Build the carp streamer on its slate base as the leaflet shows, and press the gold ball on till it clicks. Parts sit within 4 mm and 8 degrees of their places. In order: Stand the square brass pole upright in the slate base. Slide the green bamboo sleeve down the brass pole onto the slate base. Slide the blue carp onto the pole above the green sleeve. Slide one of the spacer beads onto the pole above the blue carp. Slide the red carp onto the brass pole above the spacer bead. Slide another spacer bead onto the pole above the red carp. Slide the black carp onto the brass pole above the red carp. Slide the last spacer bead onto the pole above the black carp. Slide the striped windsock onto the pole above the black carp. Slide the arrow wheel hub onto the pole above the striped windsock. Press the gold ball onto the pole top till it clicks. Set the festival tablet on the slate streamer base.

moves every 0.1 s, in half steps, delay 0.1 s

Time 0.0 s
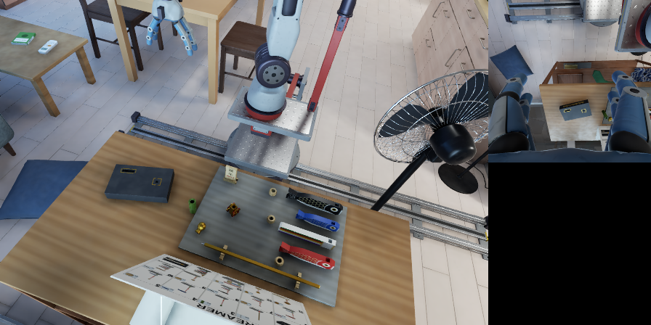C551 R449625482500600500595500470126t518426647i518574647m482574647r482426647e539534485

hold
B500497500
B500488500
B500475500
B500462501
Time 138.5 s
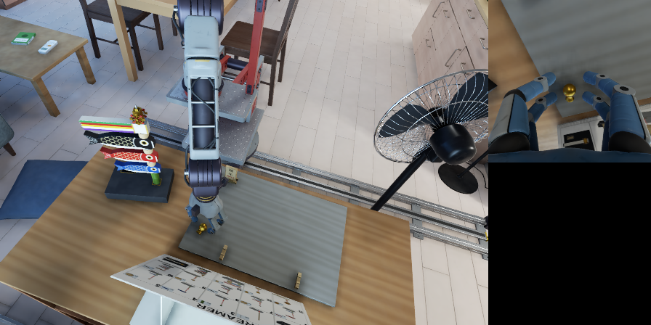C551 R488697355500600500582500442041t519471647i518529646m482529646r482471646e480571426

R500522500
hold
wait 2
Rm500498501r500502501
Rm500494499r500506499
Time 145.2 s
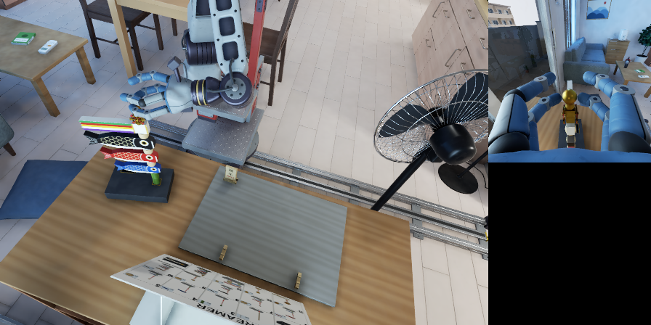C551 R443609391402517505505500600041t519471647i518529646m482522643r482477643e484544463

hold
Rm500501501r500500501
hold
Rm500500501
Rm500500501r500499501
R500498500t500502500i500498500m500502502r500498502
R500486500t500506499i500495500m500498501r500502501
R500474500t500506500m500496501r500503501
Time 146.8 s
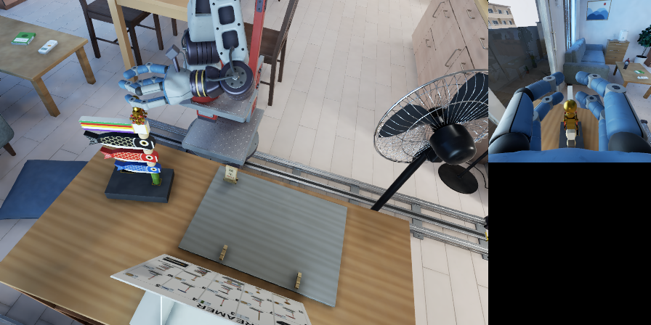C551 R443602391402517505505500600015t519485647i518517647m482517647r482482646e483542466

R500506500i500495500m500495500r500505500
R500508500i500496500m500496500r500505500
R500508500i500499500r500501500
R500508500t500505498i500494497m500493497r500505497
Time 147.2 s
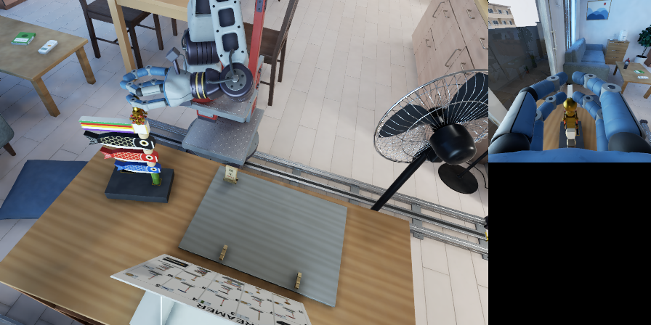C551 R443604391402517505505500600004t519490647i518511647m482511647r482488646e483543465

R500508500t499500500i500499500m500499500r500502500
R500508500t500499501
Rt500498501r500503501
hold
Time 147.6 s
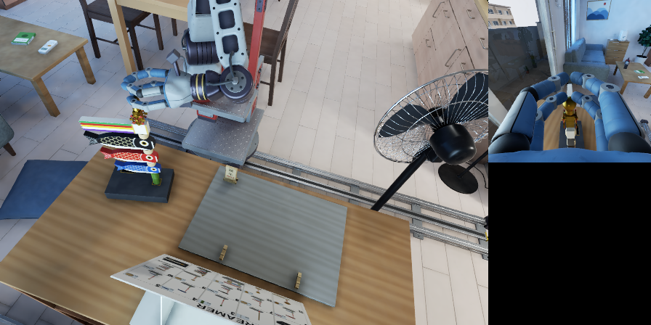C551 R443605391402517505505500600002t518491646i518509646m482511647r482488647e483543465

Rm500498499r500504500
Rr500504499
Rm500497499r500504499
R500508500m500496499
Rm500495498r500504498
hold
Rr500505498
Rm500494498
hold
R500504500t500498500i500502500m500495498r500504498
R506484498499502498500t500494500i500505500m500499498r500500498
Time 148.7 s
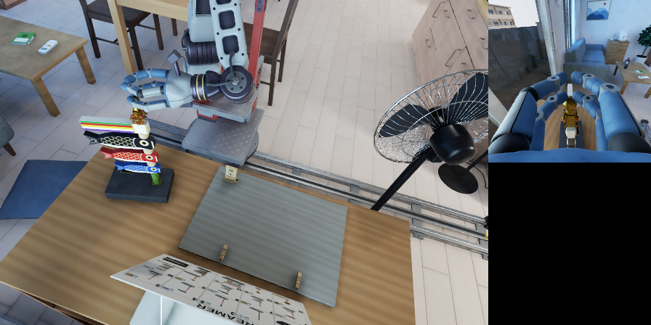C551 R443605391402517505505500600003t518491647i518510647m482512647r482489647e483543465

R516468499495506496500t500491500i500508500m500504498r500495498
R535486503482518488500t500490500i500510500m500510499r500489500
R552518507470532479500t500489500i500511500m500514501r500486501
R558544505463538476500t500489500i500512500m500515501r500486501
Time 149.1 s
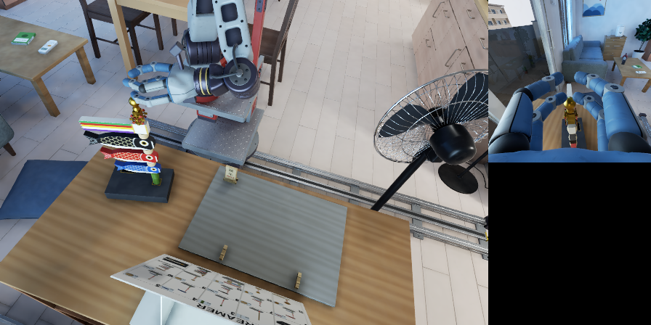C551 R448602392404525512514509599022t518480647i518518646m482516645r482483646e485544463

R558556508462540475500t500489500i500512500m500514501r500487501
R557562511462540475500t500489500i500512500m500513501r500487501
R557562511461540473500r500491500
R557566511461540473500i500505500m500505500
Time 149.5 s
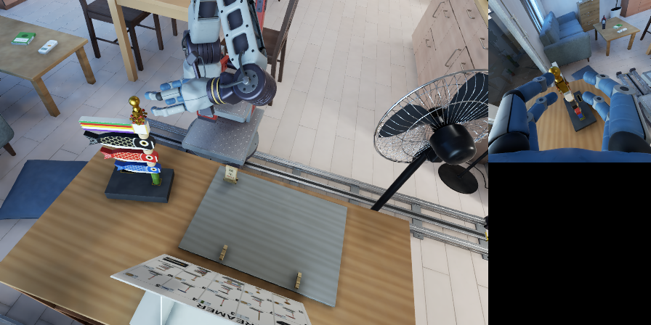C551 R460613394415544527542528587047t518468647i518531647m482531647r482469647e487546459

R555568512461540473500
R555568515462540475500
R553570516463540472500
R553572516463540472500
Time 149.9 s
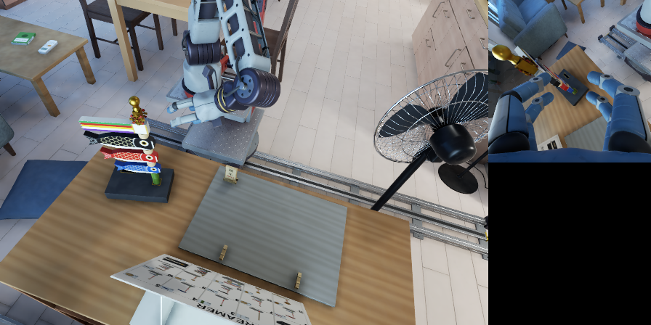C551 R473629397435568533570539560055t518464647i518536647m482536647r482464646e487547458

R553572516461540473500
R554574517461540473500
R554574517461540473500
R553576516461538473500
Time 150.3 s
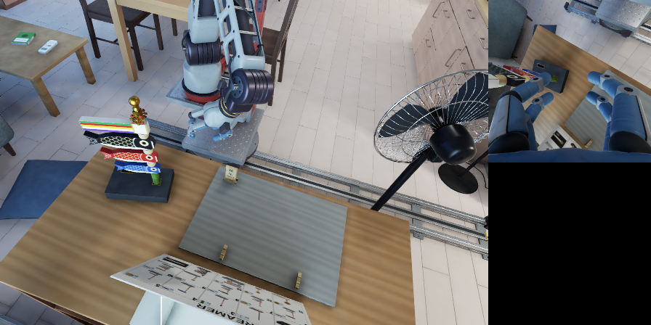C551 R487647401462589525592533519055t518464647i518536647m482536647r482464646e486544463

R554576517461538473500
R554576517461538473500
R553574516461538473500
R546564513466532477500
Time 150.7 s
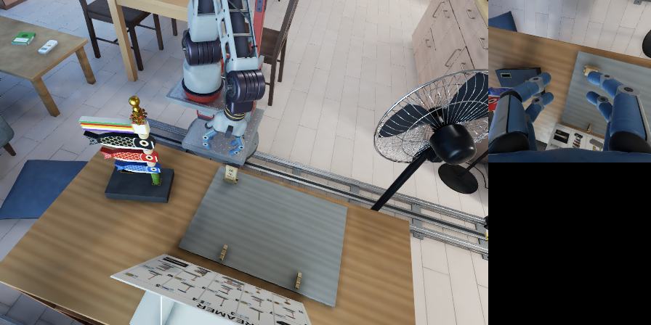C551 R500664403485599505597515484055t518464647i518536647m482536647r482464646e485541469

R536550512474524481500
R522530507485514488500
R509512503494506494500
hold
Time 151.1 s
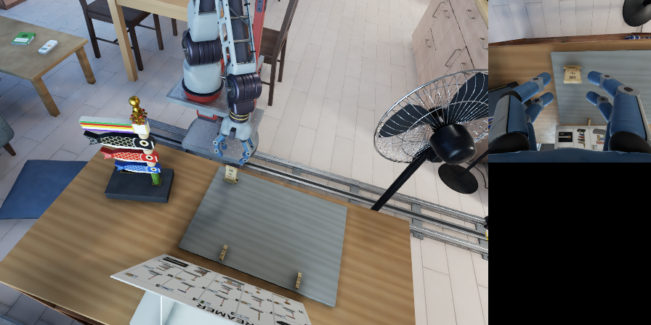C551 R506673405496600491594501467055t518464647i518536647m482536647r482464646e486541470

hold
hold
R502522499
R505544497499498498500
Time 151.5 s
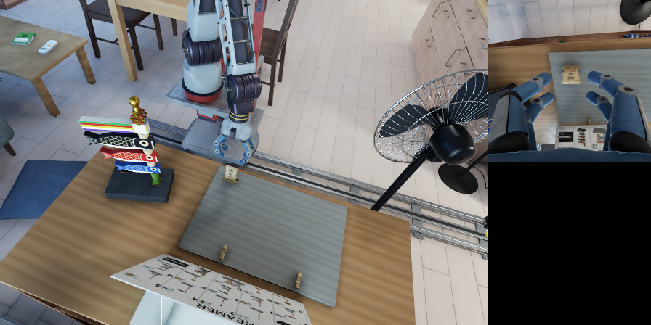C551 R507675405497599490594500467055t518464647i518536647m482536647r482464646e487542468

R505552497
R502546499
R500542500
R500536500
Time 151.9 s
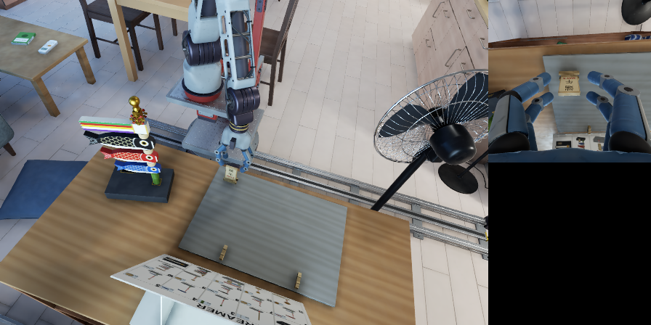C551 R508685404497599490595499468055t518464647i518536647m482536647r482464646e489545462

R500522500
hold
R500500500
hold
Rm500495500r500505500
Rm500497501r500503501
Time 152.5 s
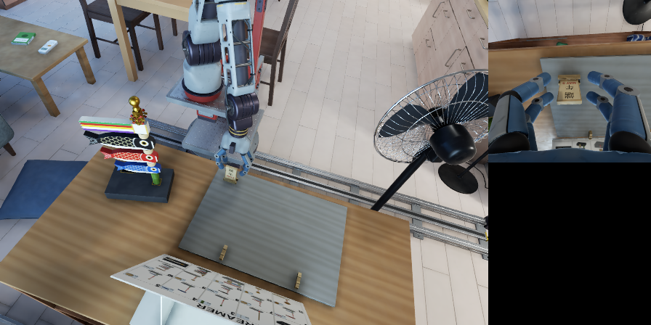C551 R508689404497599490595499467055t518464647i518536647m482536647r482464646e491547458

Rm500493499r500507499
Rm500493499r500507499
Rm500493499r500507499
Rm500493499r500507499
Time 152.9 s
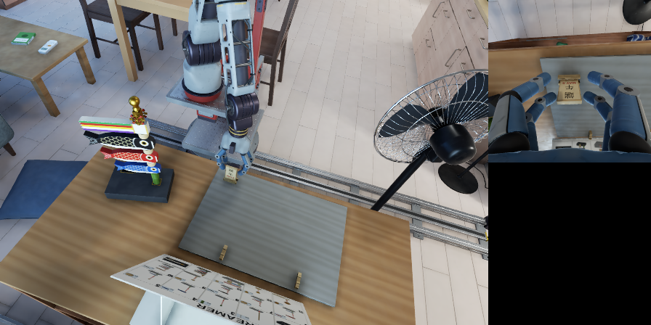C551 R508689404497599490595499467055t518464647i518536647m482530646r482471646e491547458

Rm500493498r500507498
Rm500493498r500507498
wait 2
R500478500
R496454500
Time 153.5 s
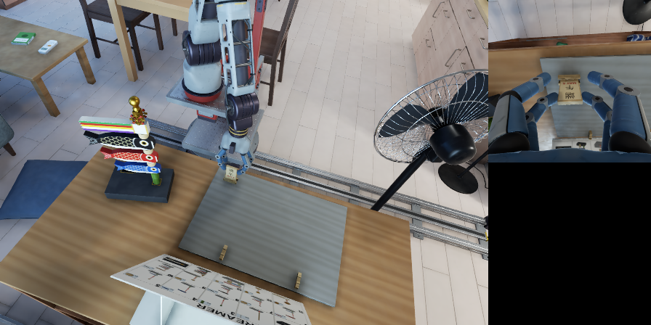C551 R508689404497599490595499467055t518464647i518536647m482526646r482474645e491547458

R473446503500498500500
R447452506500496500500
R420468509500492500500
R402486511500492500500
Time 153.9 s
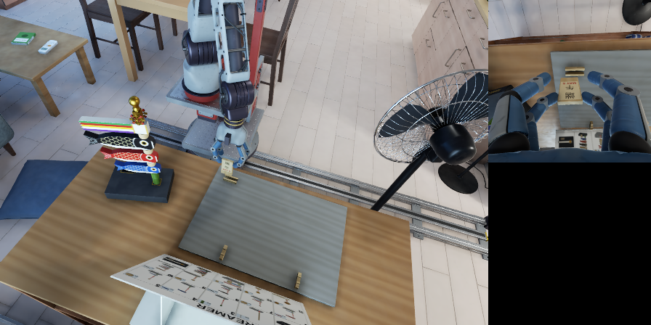C551 R502679405498599490595499469055t518464647i518536647m482526646r482474645e485542467

R394496509500492500500
R394496509501490502500
R394496509501490502500
R394492509500490500500
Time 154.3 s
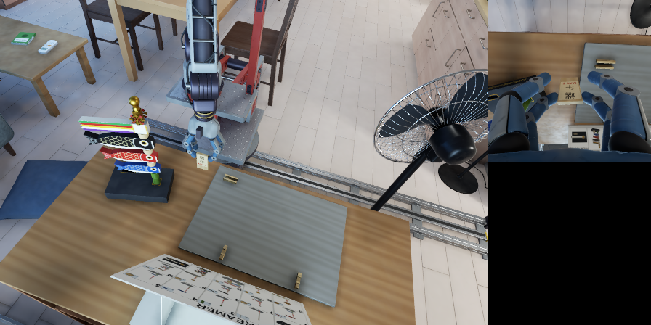C551 R477676407499599490597499477055t518464647i518536647m482526646r482474645e473539472

R393490507500492500500
R393490505499492503500
R394488502499490503500
R393486500501490502500
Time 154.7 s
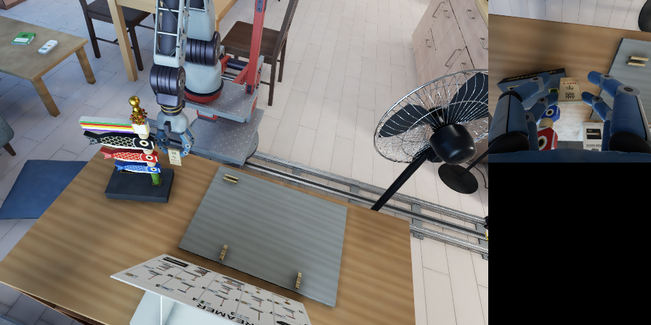C551 R453674409500599489599498483055t518464647i518536647m482526646r482474645e464539474

R392484499501490502500
R395484499500490500500
R397486500500490500500
R404492495499490503500
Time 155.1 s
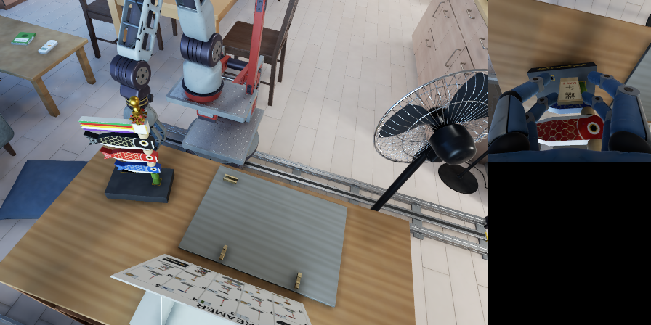C551 R430671408502599489600497491055t518464647i518536647m482526646r482474645e455540474

R432508487499494503500
R464526481
R485524484
R496510493
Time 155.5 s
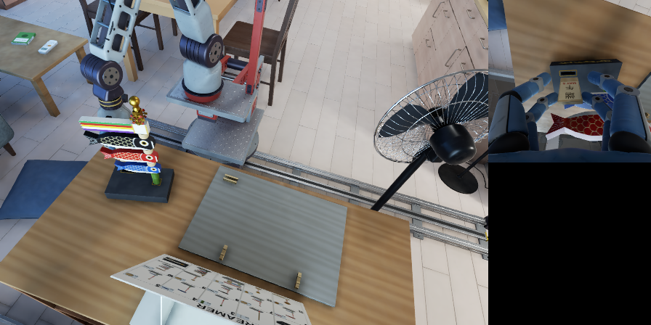C551 R418673406502599489600498495055t518464647i518536647m482526646r482474645e450543469

R501502497
R502502499500498500500
hold
hold
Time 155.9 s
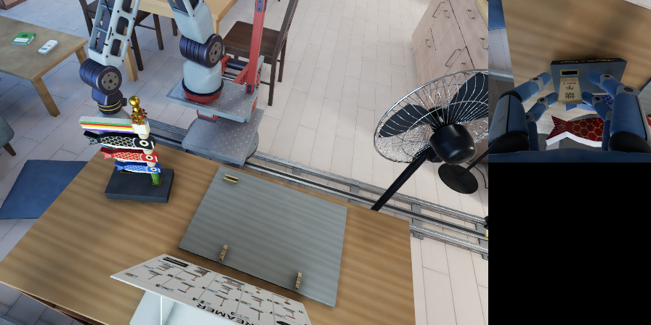C551 R417674405502599489600498496055t518464647i518536647m482526646r482474645e449544468

hold
R499514503
R502530506502498499500
R502532503503498498500
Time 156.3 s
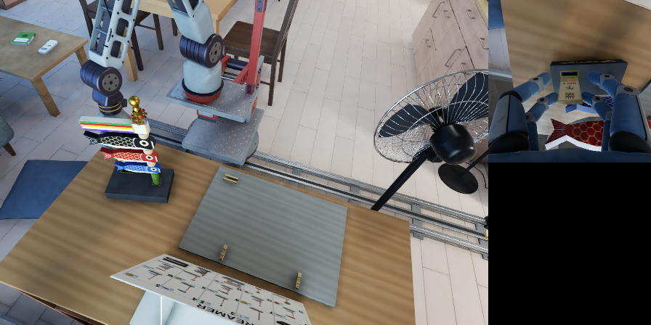C551 R417676405502599490600498496055t518464647i518536647m482526646r482474645e449544467

R502526499
R501518497
R501512497
R500508496
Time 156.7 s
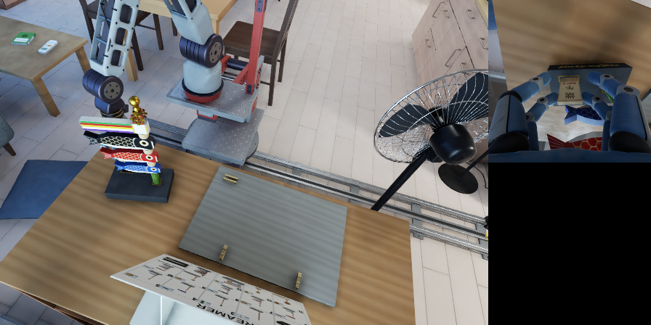C551 R418681405503600491600497497055t518464647i518536647m482526646r482474645e447546463

R500508496
R500506496
R500506496
R501506497
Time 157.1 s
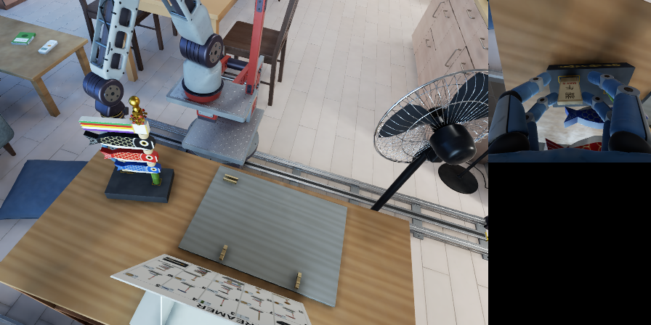C551 R417683404502600491600497497055t518464647i518536647m482526646r482474645e446547462

R500506500
R501506502
R501506502
R500504500
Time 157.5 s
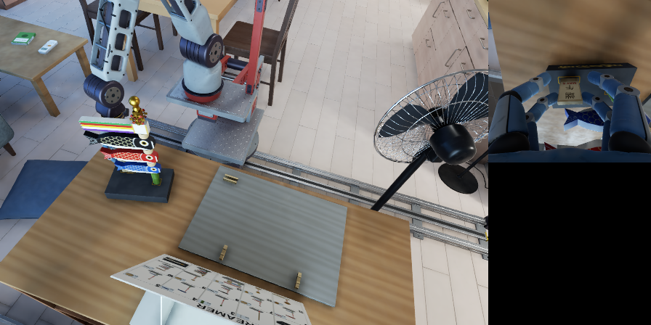C551 R418685404502600491600497497055t518464647i518536647m482526646r482474645e445548460

R500502500
hold
hold
R500510500
R499518503
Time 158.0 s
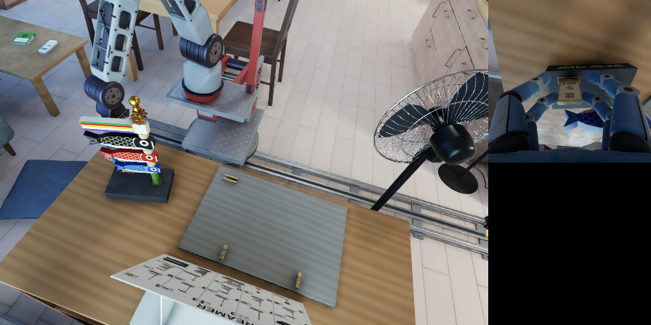C551 R418685404502600491600497497055t518464647i518536647m482526646r482474645e445548460

R499514503
hold
hold
Rm500505500r500495500
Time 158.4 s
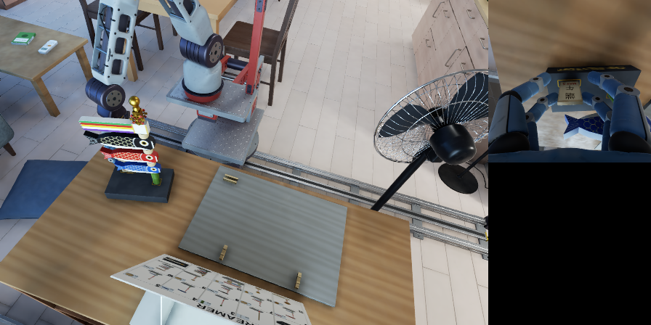C551 R418687405502600491600497497055t518464647i518536647m482526645r482474645e444549459

hold
Rm500506501r500494501
Rm500506501r500494501
Rm500506501r500494501
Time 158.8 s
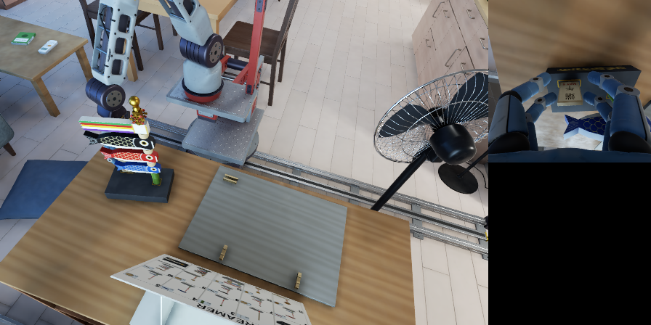C551 R418687405502600491600497497055t518464647i518536647m482532646r482469646e444549459

hold
Rm500502500
hold
hold
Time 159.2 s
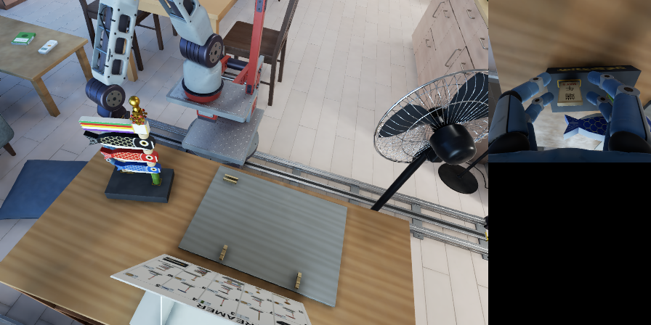C551 R418687405502600491600497497055t518464647i518536647m482536647r482464646e444549459

hold
R499476503
R500450507
R500426522
R498416534
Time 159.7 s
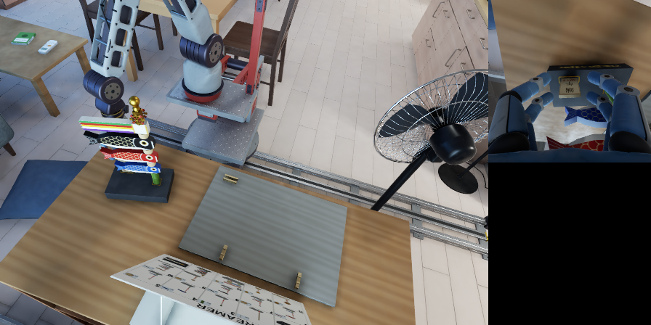C551 R418678407502600491600497497055t518464647i518536647m482536647r482464646e448544466

R502410547
R502418551
R501434542
R501454531
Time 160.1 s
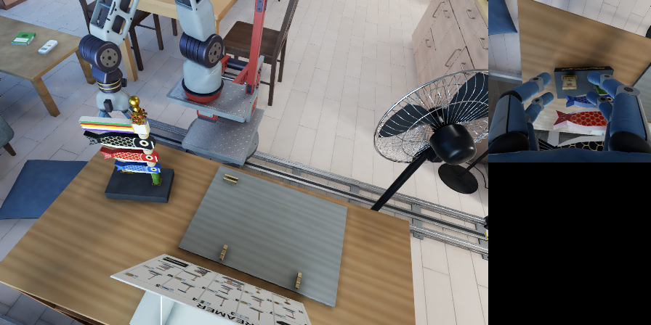C551 R418660417502599490600497497055t518464647i518536647m482536647r482464646e456537483

R501476516
hold
hold
hold
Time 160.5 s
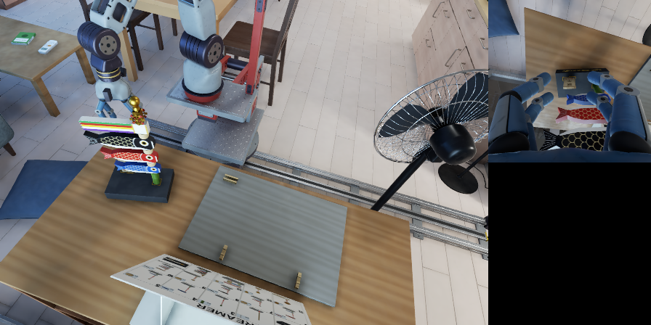C551 R418657419502600491600497497055t518464647i518536647m482536647r482464646e458537486

hold
hold
hold
hold
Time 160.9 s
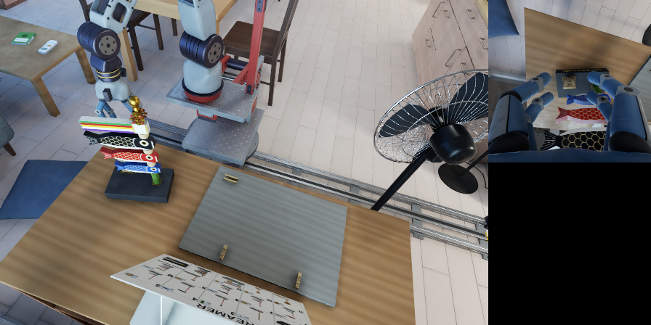C551 R418657419502600491600497497055t518464647i518536647m482536647r482464646e458537486

hold
hold
hold
hold
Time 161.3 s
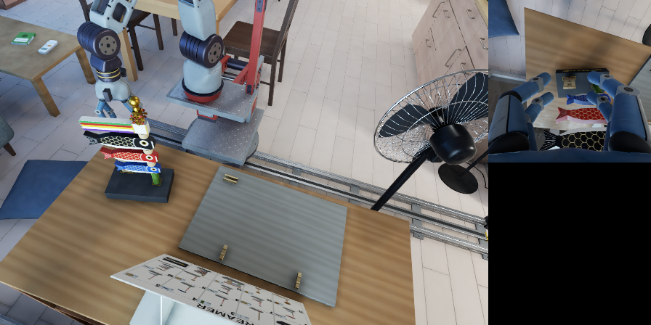C551 R418657419502600491600497497055t518464647i518536647m482536647r482464646e458537486

done
